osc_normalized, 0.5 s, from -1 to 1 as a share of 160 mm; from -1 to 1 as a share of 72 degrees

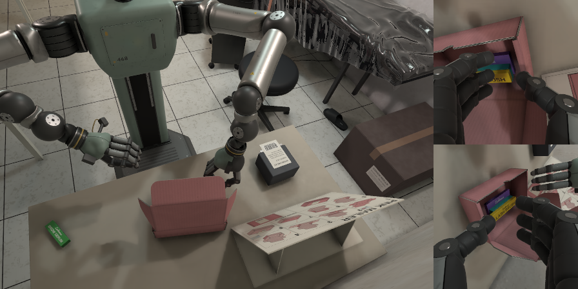R 501 -121 201, 33 71 -62, 22 58 78, 25, tips 0 -22 145, 23 20 146, 0 21 146, -23 20 146. L 625 120 122, 12 -30 -95, 59 79 -18, 25, tips 0 22 144, 23 -22 146, 0 -21 146, -23 -23 146. Base. Camera 970 -94 898, -51 28 -81, 39 92 7

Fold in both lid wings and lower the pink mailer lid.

[0.111, -0.121, 0.041, -0.188, -0.166, 0.134, 0.59, 0.000, 0.000, 0.000, 0.000, 0.000, 0.000, 0.000, 0.000, 0.000, 0.000, 0.000, 0.000, 0.251, 0.295, 0.364, -0.127, -0.093, -0.214, 0.71, 0.000, -0.029, -0.004, 0.000, 0.016, -0.004, 0.000, 0.017, -0.004, 0.000, 0.014, -0.002, 0.000, 0.000, 0.000]
